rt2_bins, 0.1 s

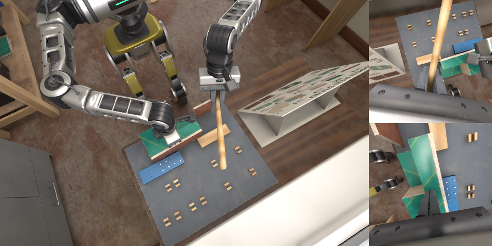R 537 -76 127, 0 0 -100, 100 0 0, 1. L 550 102 251, 32 -15 -94, -46 -89 -2, 12. Base. Camera 754 -88 806, -33 11 -94, 47 88 -6

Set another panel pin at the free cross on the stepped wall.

0 129 122 135 135 126 125 255 128 128 128 128 128 128 255 128 128 128
